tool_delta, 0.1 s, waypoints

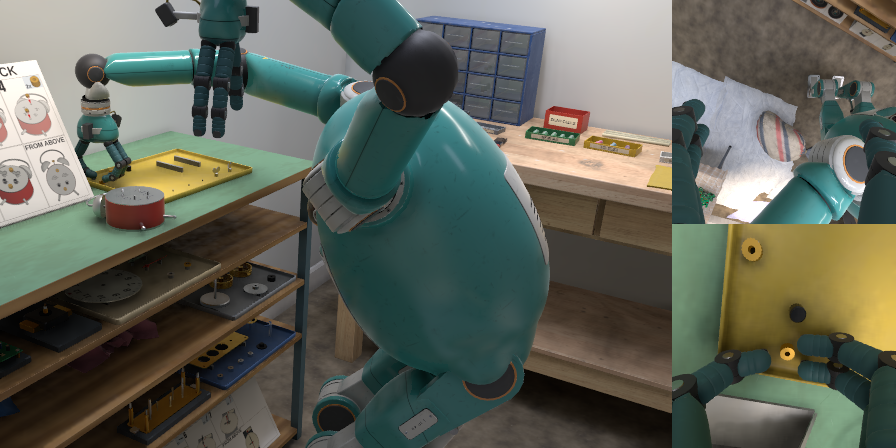R -478 547 1627, 2 100 -1, 97 -2 -25, 20, tips 0 -19 130, 12 18 131, -12 18 131. L -130 231 991, 0 100 0, 11 0 99, 126, tips 0 75 145, 12 -74 147, -12 -74 147. Base. Camera 559, 2 36 93, 100 -6 0

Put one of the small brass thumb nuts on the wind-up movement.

R499500510498500500500t500500500i500500501m500500500 L500500500 B500500500
